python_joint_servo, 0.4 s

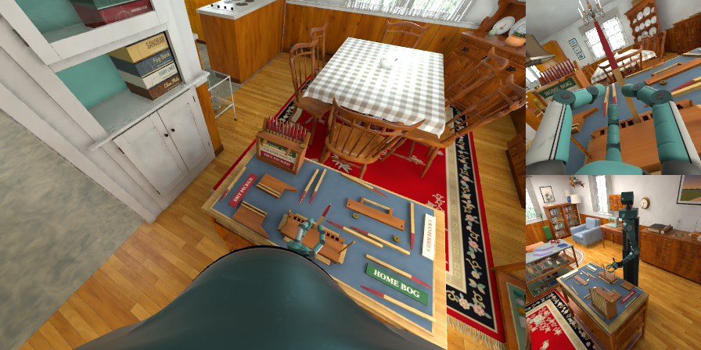R joints 56 -22 83 139 -80 -1, 360 -183 1009, 85 -53 5, -28 -53 -80, 30, tips 0 -23 153, 20 12 152, -21 12 153. Torso joints 793. Base. Camera 103 1 1679, 59 1 -81, 1 -100 0
arm.servo_j([0.981, -0.378, 1.442, 2.420, -1.389, -0.024])
arm.gripper.move(0.030)
arm.move_thumb(0.000, -0.023, 0.153)
arm.move_index(0.020, 0.012, 0.152)
arm.move_middle(-0.021, 0.012, 0.153)
torso.move(0.793)
base.move(0.000, 0.000, 0.000)

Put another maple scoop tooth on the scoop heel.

arm.servo_j([1.039, -0.336, 1.624, 2.071, -1.576, -0.155])
arm.gripper.move(0.033)
arm.move_thumb(0.000, -0.024, 0.153)
arm.move_index(0.021, 0.012, 0.152)
